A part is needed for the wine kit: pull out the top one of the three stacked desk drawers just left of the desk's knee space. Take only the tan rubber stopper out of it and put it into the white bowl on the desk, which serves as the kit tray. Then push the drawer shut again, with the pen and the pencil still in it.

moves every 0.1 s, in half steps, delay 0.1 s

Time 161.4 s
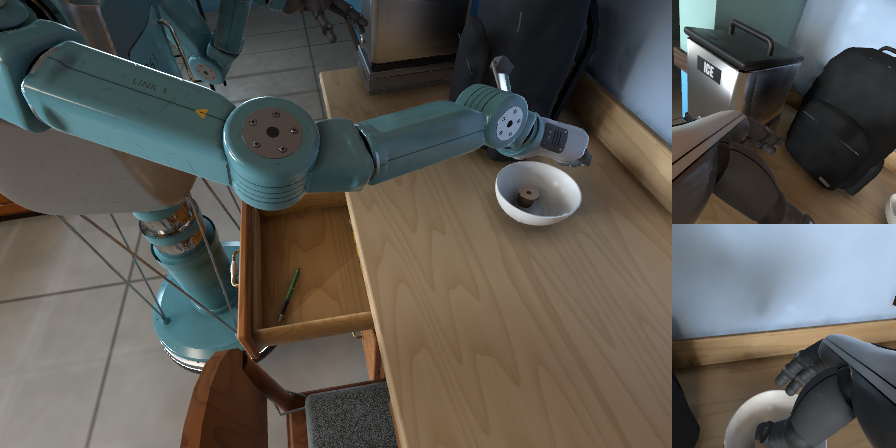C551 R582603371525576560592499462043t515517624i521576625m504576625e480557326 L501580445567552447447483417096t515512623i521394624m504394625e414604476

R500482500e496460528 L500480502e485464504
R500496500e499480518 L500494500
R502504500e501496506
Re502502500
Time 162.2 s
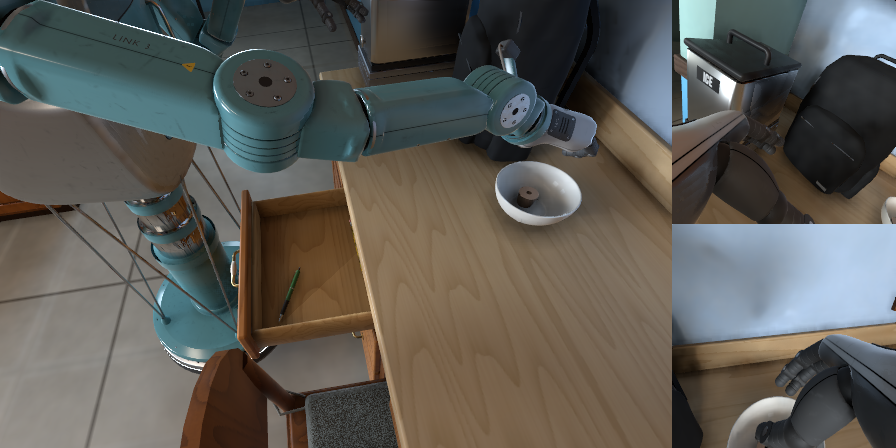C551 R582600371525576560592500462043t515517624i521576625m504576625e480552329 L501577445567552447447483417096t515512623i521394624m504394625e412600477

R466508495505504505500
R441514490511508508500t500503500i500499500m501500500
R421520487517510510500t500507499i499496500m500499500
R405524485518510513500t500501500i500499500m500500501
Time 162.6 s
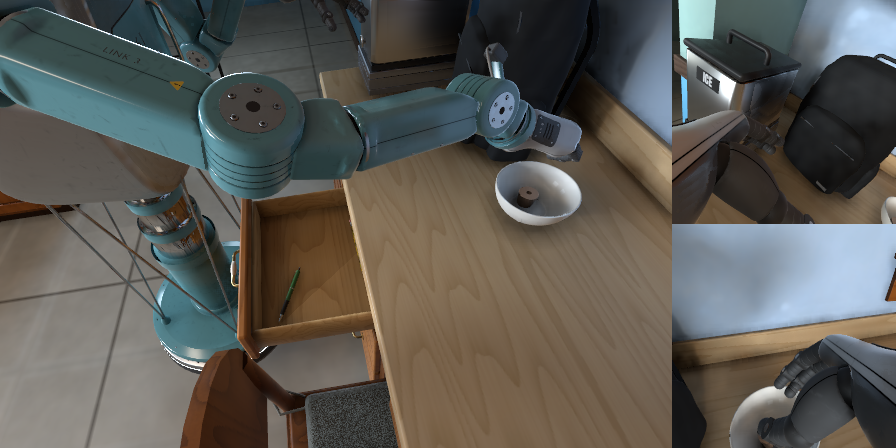C551 R573603370524574563590506458035t515523624i521572625m504574625e474556314 L501577445567552447447483417096t515512623i521394624m504394625e412600477

R397526485520510515500t500499500m500498500
R393528485520510515500i500501500
R393530485520510515500
R393528485520510517500m500499500
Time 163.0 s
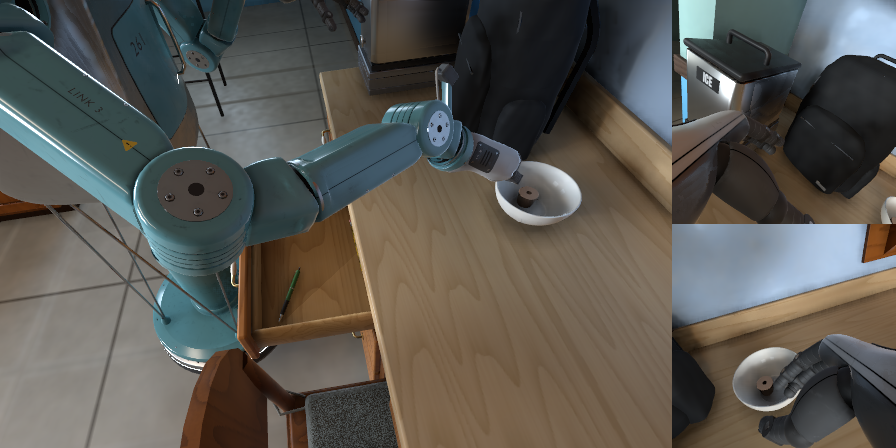C551 R549609367523566571585522452034t515523624i521571625m504572625e462561298 L501577445567552447447483417096t515512623i521394624m504394625e412600477

R393528485520510517500
R393528485520510517500
R393528485520510517500
R393528487520510517500
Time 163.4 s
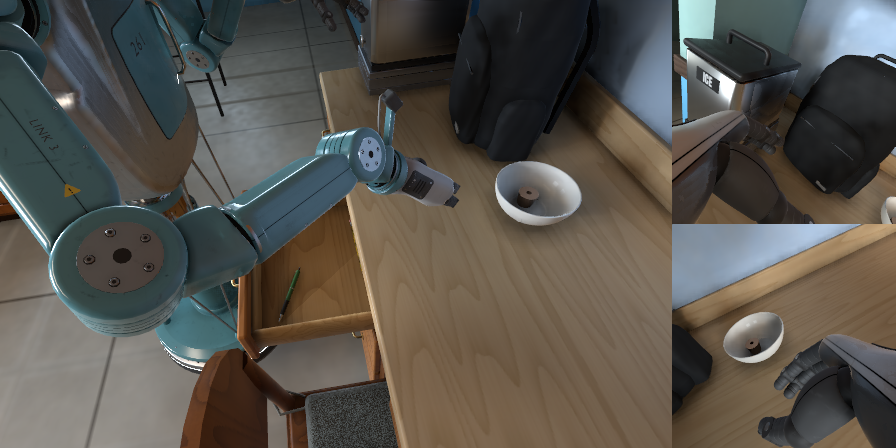C551 R529613364522559578578537450033t515523624i521571625m504571625e448563286 L501577445567552447447483417096t515512623i521394624m504394625e412600477

R393528487520510517500
R393526487518512519500
R395526485518512519500
R407524489516512516500
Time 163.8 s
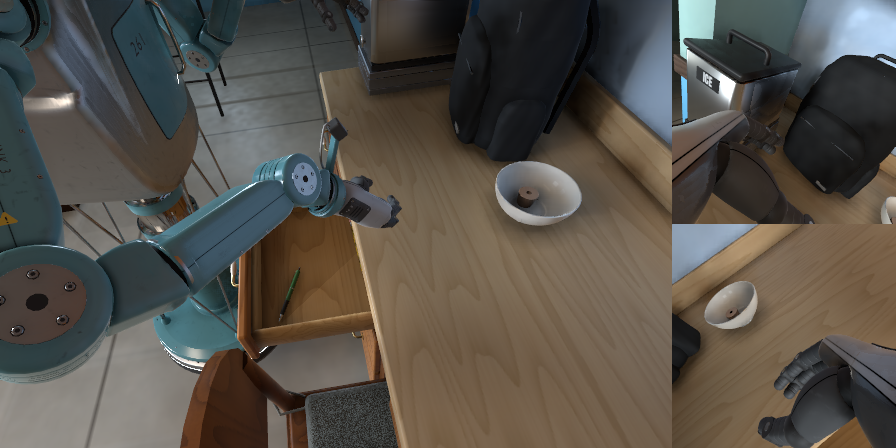C551 R506618362523551583568553449033t515523624i521571625m504571625e435561278 L501577445567552447447483417096t515512623i521394624m504394625e412600477

R424520491514510514500e452498481
R434518495512508512500e439516489
R434518493510510512500e420532497
R430518492510512512500e403538502
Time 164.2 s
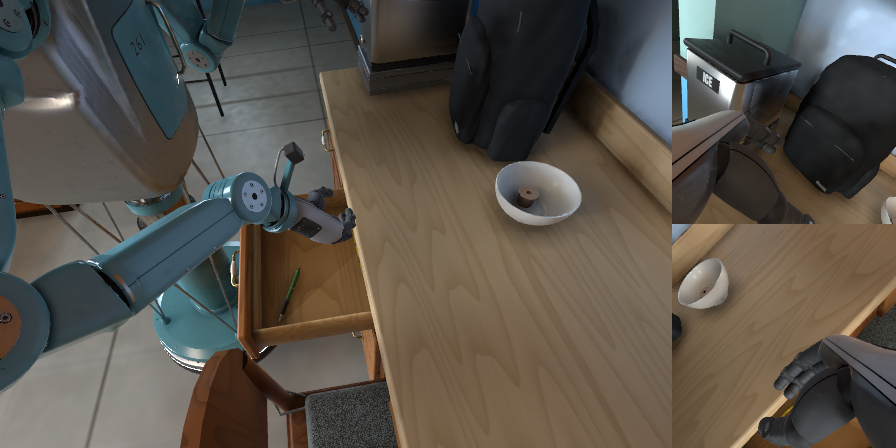C551 R488623360525544586557565450033t515523624i521571625m504571625e422564275 L501577445567552447447483417096t515512623i521394624m504394625e412600477

R427522490512514512500e394534507
R419526490514516514500e381530515
R405532488516520516500e363524529
R397538487518524519500e353514540
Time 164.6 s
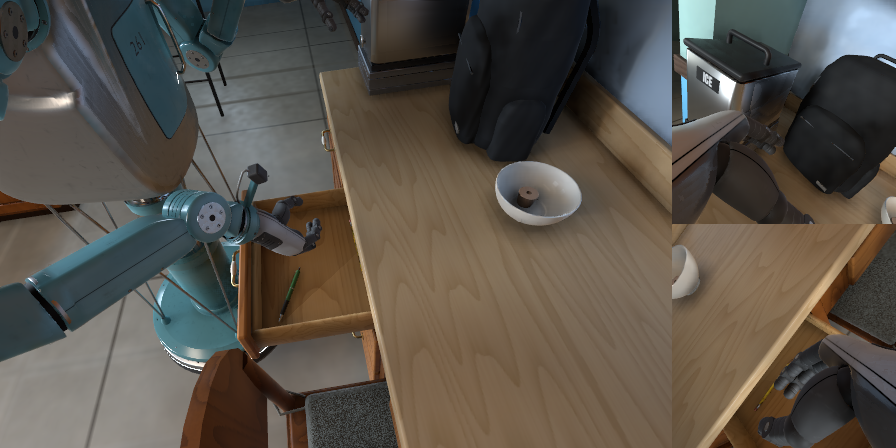C551 R474627358530539587546574451033t515523624i521571625m504571625e397570279 L501577445567552447447483417096t515512623i521394624m504394625e412599477

R395542487520526519500e353502552
R400544490520526519500e362494561
R404546490518526519500e379486568
R410548491518528519500e397482570
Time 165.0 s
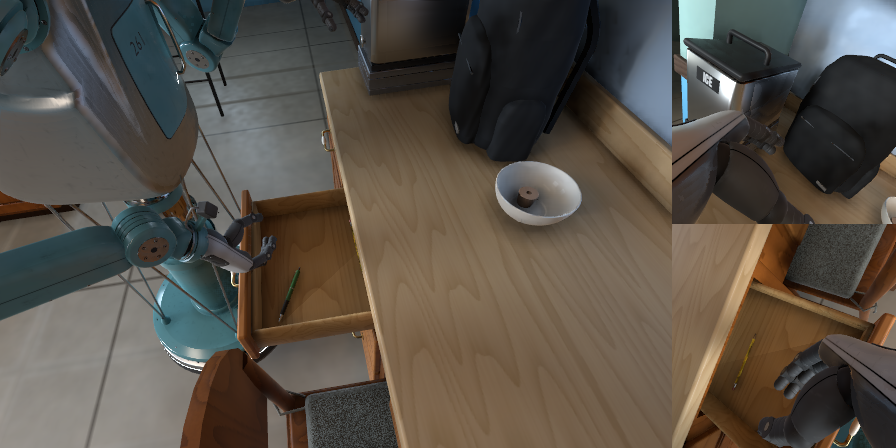C551 R453635356541531585526586456033t515523624i521571625m504571625e368569291 L501577445567552447447483417096t515512623i521394624m504394625e412600477

R416550494518528517500e418482567
R424552495520528515500e440486556
R430556496520528517500e460490541
R438560497518528517500
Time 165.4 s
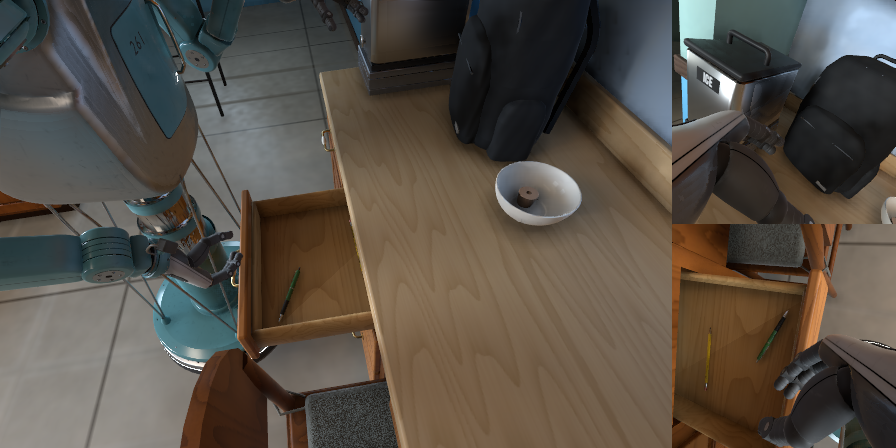C551 R436646354555525579507593465033t515523624i521571625m504571625e354566303 L501577445567552447447483417096t515512623i521394624m504394625e412600477

R445562500518528515500
R455564504520528515500
R467566505520528517500
R477564509520526515500
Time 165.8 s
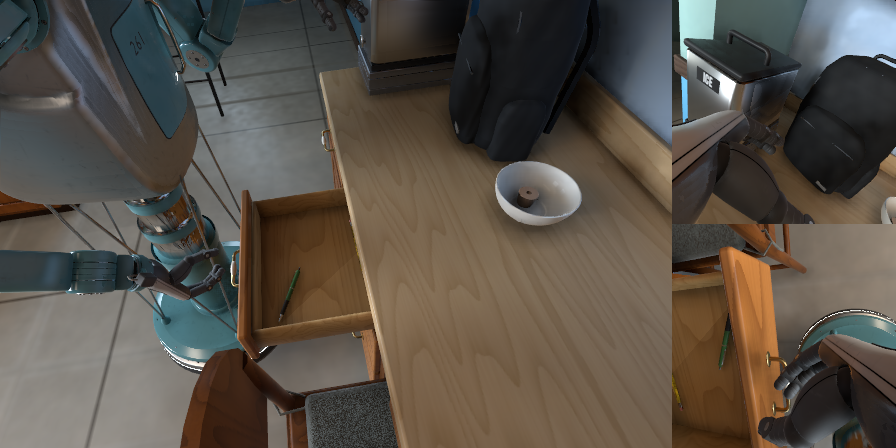C551 R425659354568521570491597479033t515523624i521571625m504571625e357570303 L501577445567552447447483417096t515512623i521394624m504394625e412600477

R488560510518522515500
R497552510514518512500
R503540508511514510500
R503526507507508507500
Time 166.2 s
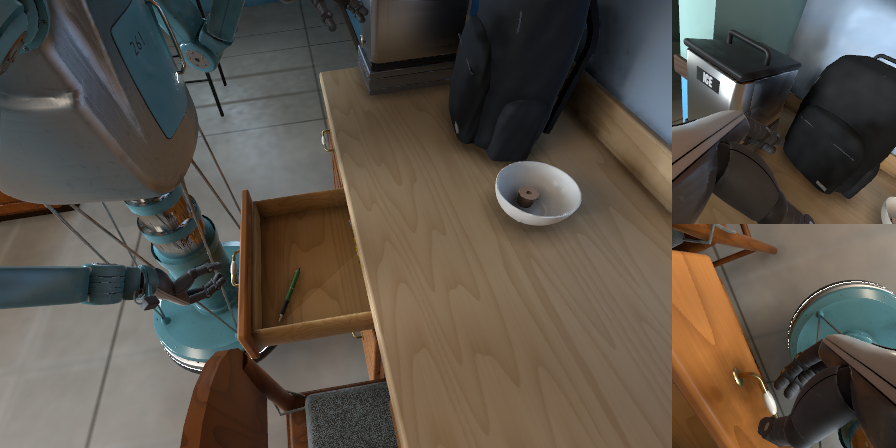C551 R424671356577520560480598494033t515523624i521571625m504571625e366578301 L501577445567552447447483417096t515512623i521394624m504394625e412600477

hold
hold
hold
R509502507t500502500i500498500m500498500
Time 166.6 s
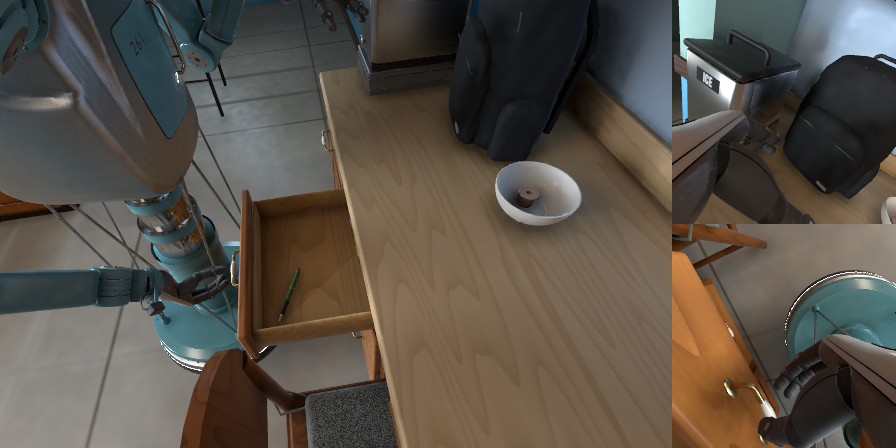C551 R424673357578520559478597497033t515523624i521571625m504571625e367579301 L501577445567552447447483417096t515512623i521394624m504394625e412600477

R520506515t500504500i500497500m500499500
R529508520t500501500i500498500m500498500
R531508523t500504499i500497499
R527506522t500499500i500501500
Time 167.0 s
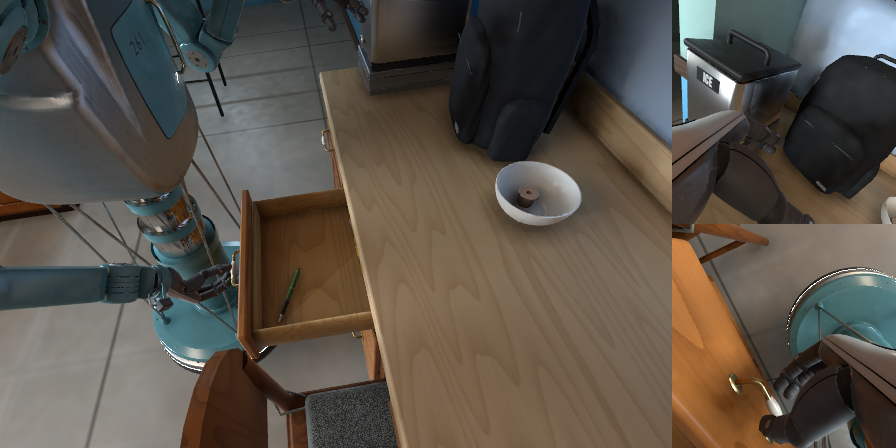C551 R429674360578520559478597497029t515525624i521569625m504570625e367582307 L501577445567552447447483417096t515512623i521394624m504394625e412600477

R524506518i500501500
R525504512
R533502509
R547500509
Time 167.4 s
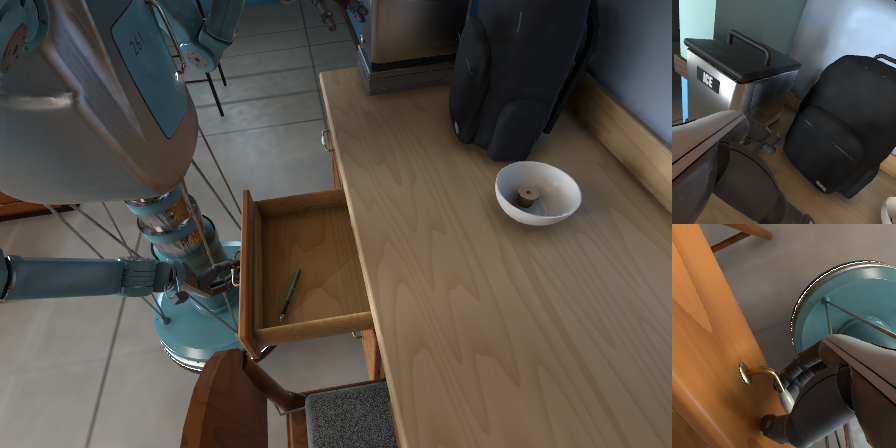C551 R434675363578520559477597497029t515525624i521569625m504569625e367585312 L501577445567552447447483417096t515512623i521394624m504394625e412600477

R561498511
R575498511
R587498514t501498500
R593500515t501497501
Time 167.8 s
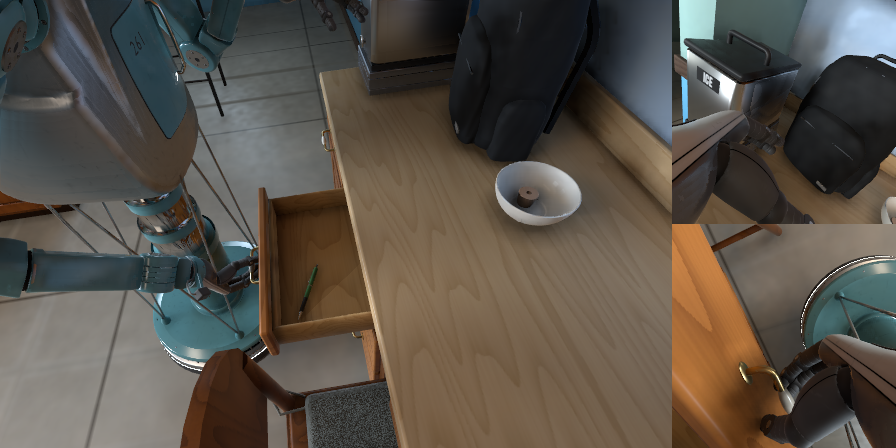C551 R447675365578520560478597497028t514526624i521569625m504569625e370590320 L501577445567552447447483417096t515512623i521394624m504394625e412600477

R595500515
R597498516t501497501
R597498516t501497501
R597498516
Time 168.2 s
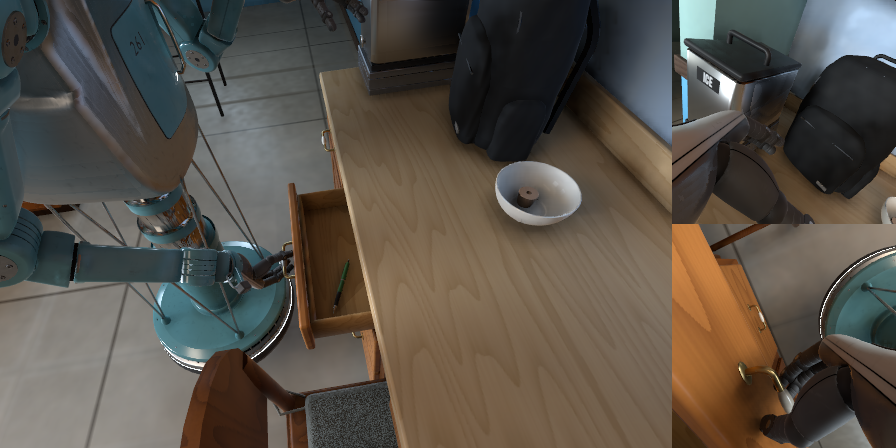C551 R466675368578520560478597497028t515526624i521569625m504569625e381598327 L501577445567552447447483417096t515512623i521394624m504394625e412600477

R595498515e575526511
R591498513t501496500e579520497
R583500512e576516495
R567500510t502496500e565510495
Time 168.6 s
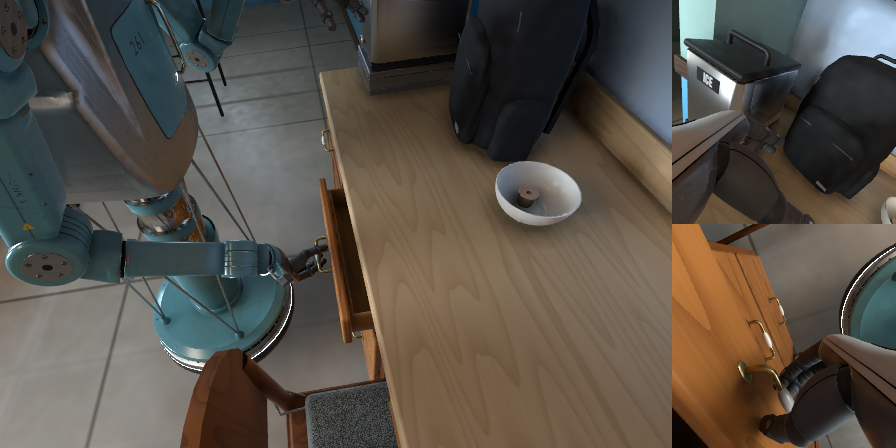C551 R485675371578520559478597497029t514525624i521569625m504569625e396602327 L501577445567552447447483417096t515512623i521394624m504394625e412600477

R553498508e551506499
R540498506e538502499
R530500504e531502498
R524500503e525500495
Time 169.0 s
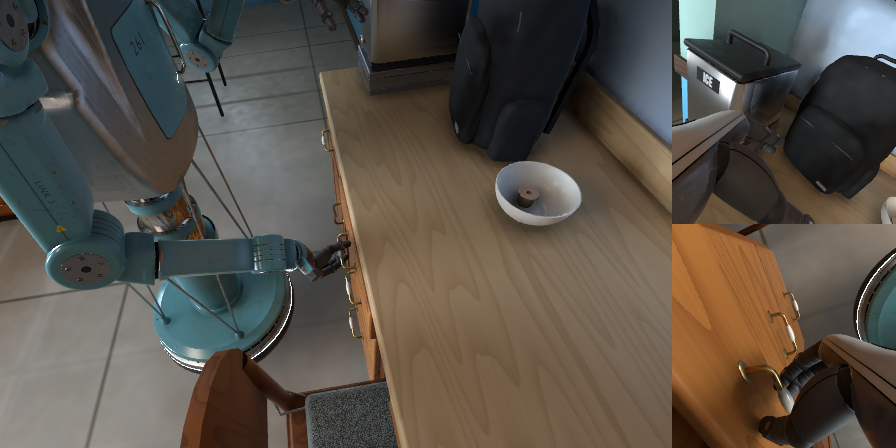C551 R495675372578520559478597497031t515523624i521569625m504569625e405603327 L501577445567552447447483417096t515512623i521394624m504394625e412600477

R518500503e521500495
R514498502t502499501e514500498
Rt504499501e510500503
hold
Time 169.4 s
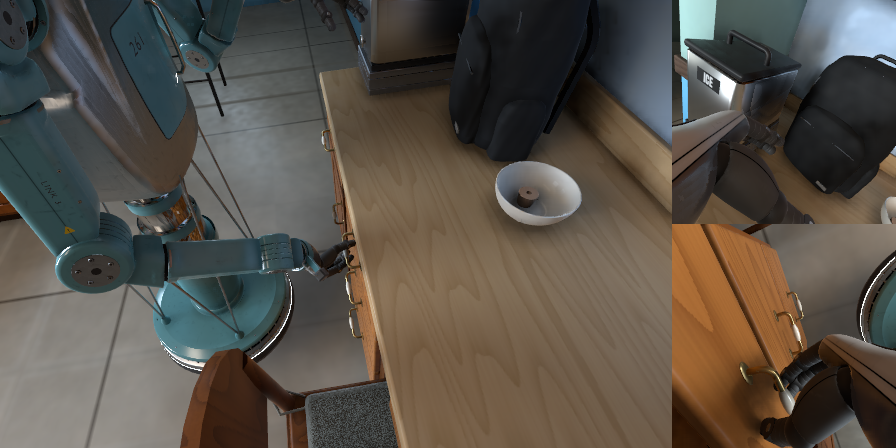C551 R497675372578520559478597497030t513524624i521569625m504569625e407603326 L501577445567552447447483417096t515512623i521394624m504394625e412600477

Rt505499501
hold
R504498501t506492501i500506500m500507500
R493496493t507485500i500512500m500512500
R474494482t507476499i500516500m500517500
R457492474t505476498i500513500
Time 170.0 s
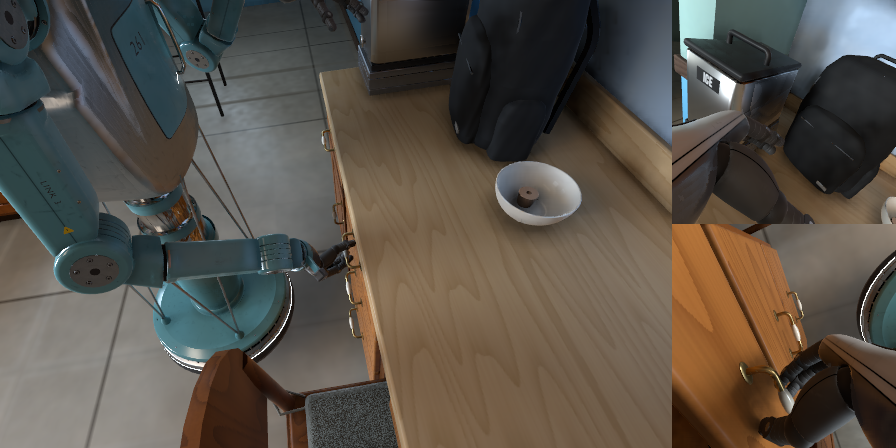C551 R496675371578520559478598497046t517516625i521577625m504577625e405603324 L501577445567552447447483417096t515512623i521394624m504394625e412600477

R435490471500500500500t498491499
R420488468t495502500
R413486470
R415486474t498504501
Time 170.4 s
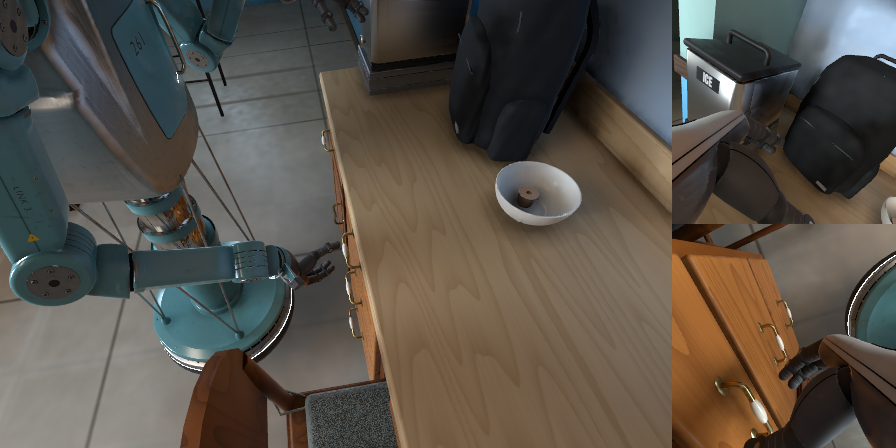C551 R479672364578520559478597496068t516504624i521587625m504587625e390598317 L501577445567552447447483417096t515512623i521394624m504394625e412600477

R428488482
R447492486
R469494492t500501500
R486498496
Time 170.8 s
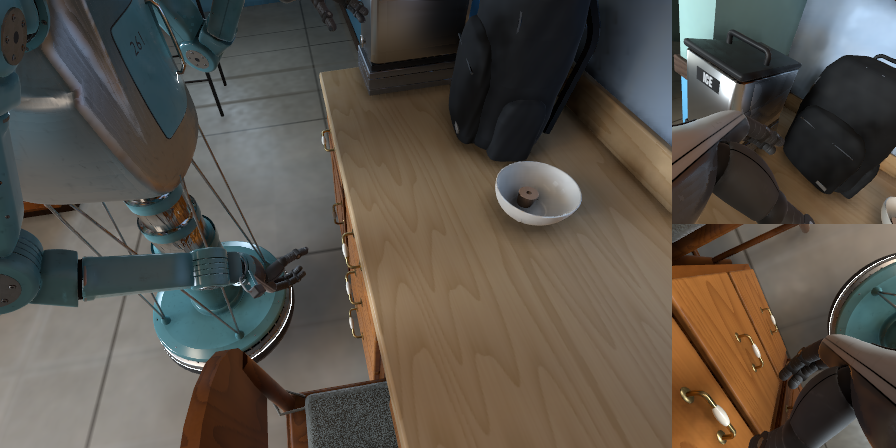C551 R468670361578520559478597496066t515506625i521587625m504587625e381594313 L501577445567552447447483417096t515512623i521394624m504394625e412600477

R496500499
hold
hold
hold
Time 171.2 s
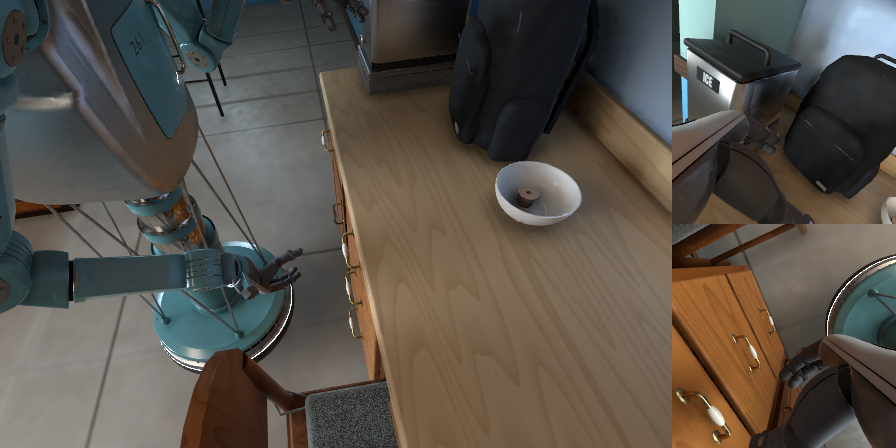C551 R467670361578520559478597497066t515506625i521587625m504587625e381593313 L501577445567552447447483417096t515512623i521394624m504394625e412600477

hold
hold
hold
hold
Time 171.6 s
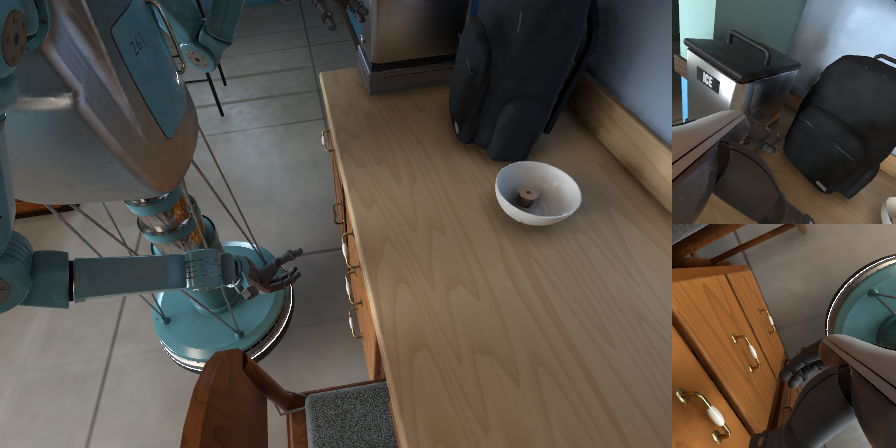C551 R467670361578520559478597497066t515506625i521587625m504587625e381593313 L501577445567552447447483417096t515512623i521394624m504394625e412600477

hold
hold
hold
hold
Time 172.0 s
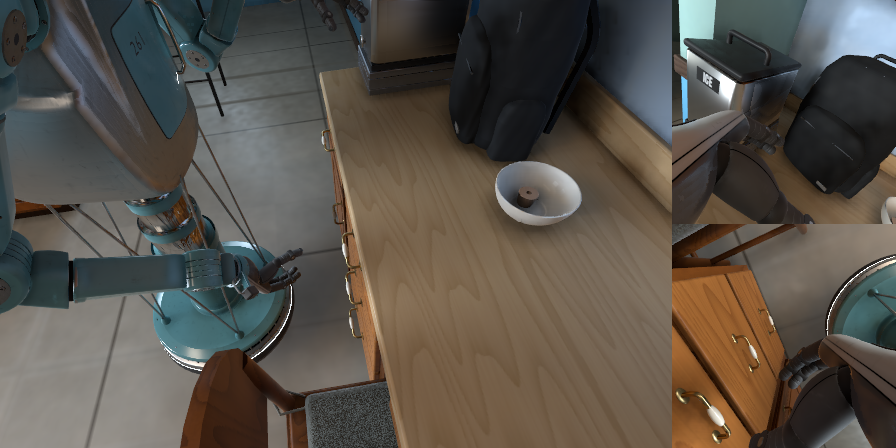C551 R467670361578520559478597497066t515506625i521587625m504587625e381593313 L501577445567552447447483417096t515512623i521394624m504394625e412600477

done
